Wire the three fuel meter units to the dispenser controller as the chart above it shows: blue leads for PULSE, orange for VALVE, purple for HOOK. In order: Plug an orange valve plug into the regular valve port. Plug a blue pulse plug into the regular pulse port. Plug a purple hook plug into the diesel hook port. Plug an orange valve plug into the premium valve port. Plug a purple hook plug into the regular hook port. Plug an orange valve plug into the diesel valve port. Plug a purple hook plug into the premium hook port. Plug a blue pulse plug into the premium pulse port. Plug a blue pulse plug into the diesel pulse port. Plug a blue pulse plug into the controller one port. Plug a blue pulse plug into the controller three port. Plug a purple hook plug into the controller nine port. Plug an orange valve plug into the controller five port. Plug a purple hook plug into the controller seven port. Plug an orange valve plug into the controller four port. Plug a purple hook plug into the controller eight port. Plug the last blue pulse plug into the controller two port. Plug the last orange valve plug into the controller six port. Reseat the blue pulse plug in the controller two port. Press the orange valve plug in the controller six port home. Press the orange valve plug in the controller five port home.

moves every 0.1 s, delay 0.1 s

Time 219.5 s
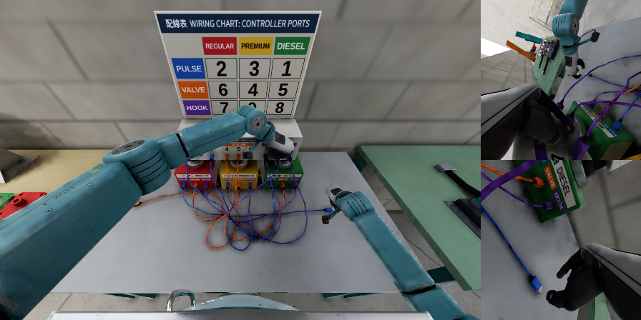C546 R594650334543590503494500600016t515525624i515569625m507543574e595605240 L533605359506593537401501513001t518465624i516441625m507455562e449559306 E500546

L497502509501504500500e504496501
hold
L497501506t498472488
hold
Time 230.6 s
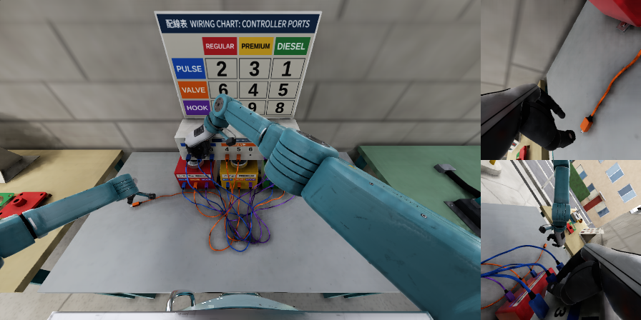C546 R461605360493598517402496483001t521536623i517559625m507545563e522549299 L382650343460591486534500406015t515475624i515431626m506457574e380575266 E500546

hold
Rt495525489
hold
hold
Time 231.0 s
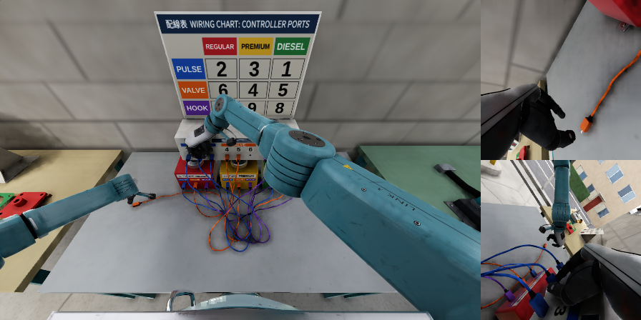C546 R461605360493598517402495483001t520536623i517559625m507545563e521549299 L382650343460591486534500406015t515475624i515431626m506457574e380575267 E500546

R502500503t497513496i502485495e519507509 L499513501500498500500t500499500i500503499
R502501499t501500500i500499500e534514516 L499526501500496500500t500494499i500507498m500500499
R503501497500500500500t500499500i500501500e529510512 L500530501499496500500t500499500i500502500m500500501
R502501497i500501500e514503505 L500525500t500494499i500506499m500500499
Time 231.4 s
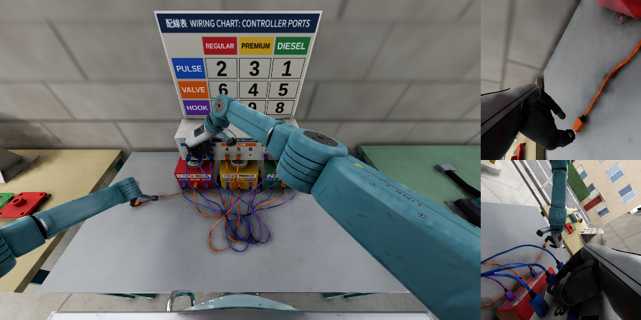C546 R461605359493598517401496484003t520535624i517561626m507545563e531552302 L381658342461590483538499408010t515471624i516436624m506457573e383579268 E500546

R500501497t500498499i500501499 L499515498500499500500t500498501i500501501m500499501
R500499496t500497500i500501499 L500507499i500503501
R500488493t498492500i499507499m500499504 Lt500498501i500502501
R501478488t497493501m500499506 Lt500496500i500504500
